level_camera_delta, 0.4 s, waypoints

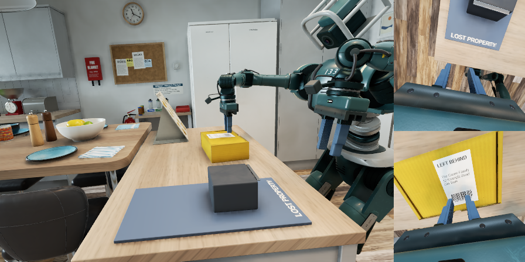R 127 228 972, -1 100 0, -14 0 99, 28. L 301 176 500, -17 98 -1, -5 0 100, 40. Base. Camera 328, -1 23 97, 100 6 0

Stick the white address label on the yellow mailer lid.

R500525501499500500500 L500500501500500500500 B500500500
